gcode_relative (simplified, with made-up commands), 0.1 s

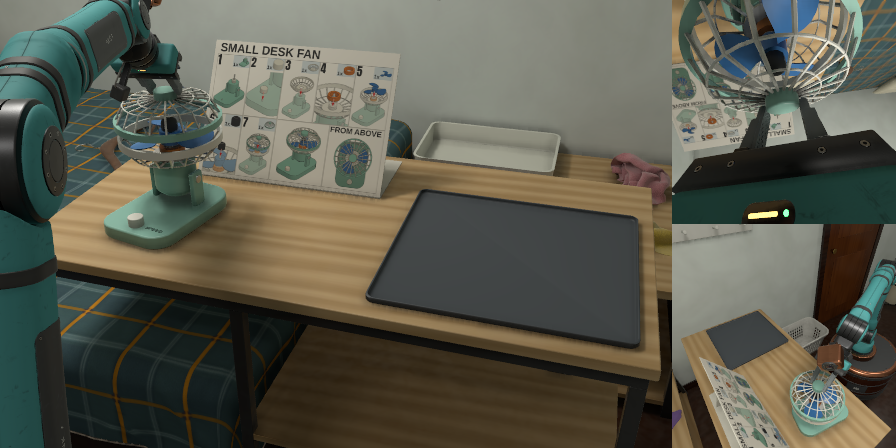R 839 429 1041, 64 24 -73, -35 94 0, 41. Base. Camera -206 -525 1506, 76 43 -49, 48 -88 -2

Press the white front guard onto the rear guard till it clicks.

G91 G1 X0.0 Y0.0 Z0.0 A0.0 B0.0 C0.0 S31.4
